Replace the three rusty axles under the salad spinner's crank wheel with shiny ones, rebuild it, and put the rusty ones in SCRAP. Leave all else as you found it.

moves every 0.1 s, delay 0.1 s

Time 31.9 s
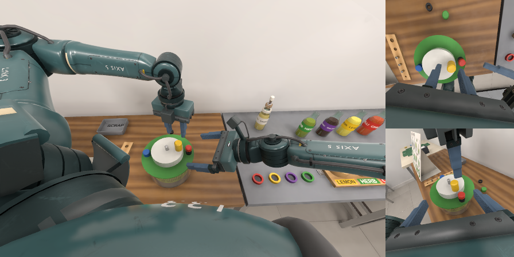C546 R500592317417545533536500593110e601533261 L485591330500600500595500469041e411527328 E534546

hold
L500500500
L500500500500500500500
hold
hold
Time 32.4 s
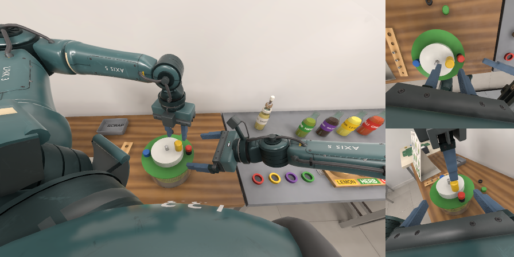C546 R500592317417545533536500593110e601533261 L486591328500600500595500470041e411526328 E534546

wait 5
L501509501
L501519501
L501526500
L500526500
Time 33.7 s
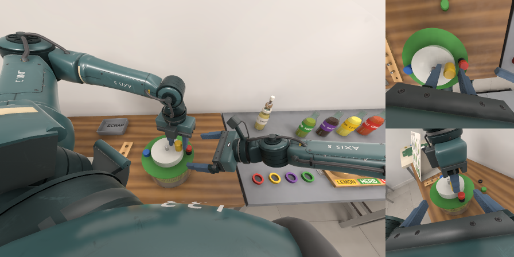C546 R500592317417545533537500593110e601533261 L486604328500600500595500470041e413530330 E534546

hold
L500500500500500500460
hold
hold
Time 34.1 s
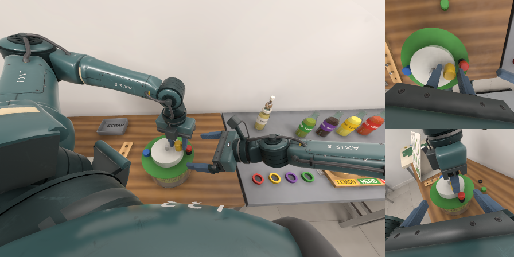C546 R500592317417545533536500593110e601533261 L486604328500600500595500470028e413530330 E534546

hold
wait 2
L500498500
L500491500
L500482500
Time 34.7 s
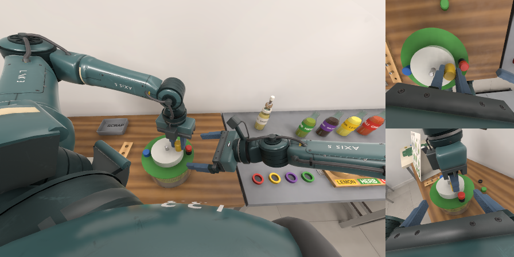C546 R500592317417545533536500593110e601533261 L486604328500600500595500470026e413530330 E534546

L500476500e498492497
L499473501e496490496
L492473510500501500500
L484476520500503500500
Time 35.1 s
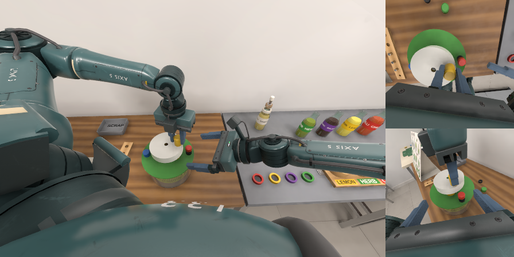C546 R500592317417545533536500593110e601534261 L485594329500600500595500470026e410527328 E534546

L474487531500505500500
L469498538501508500500
L467508541501510501500
L467513541500509501500
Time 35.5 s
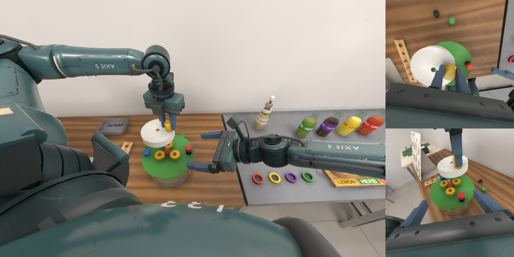C546 R500592317417545533536500593110e601533261 L475590342501600500592499461026e401532321 E534546

L470521539500506501500
L473529537
L479537531501497500500
L483543526501492500500
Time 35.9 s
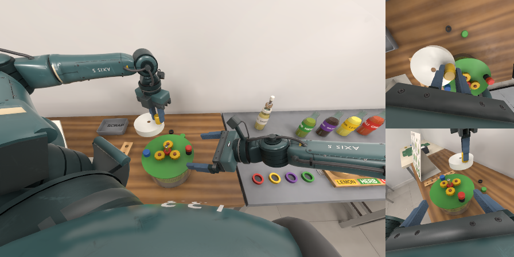C546 R500592317417545533537500593110e601533261 L462600358500600499589500455026e399535319 E534546

L488548521501490500500
L492550516500489500500
L496547510500492500500
L499541504
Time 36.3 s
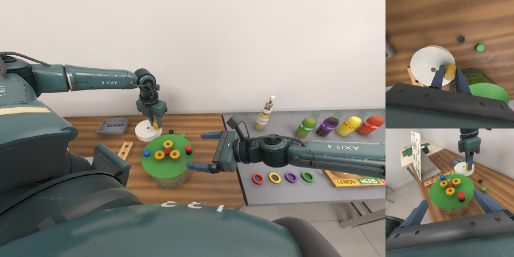C546 R500592317417545533537500593110e601533261 L457619365500600499595499468026e403537323 E534546

L500529501501499500500
L500517500
L501507500
L501502499500500500516
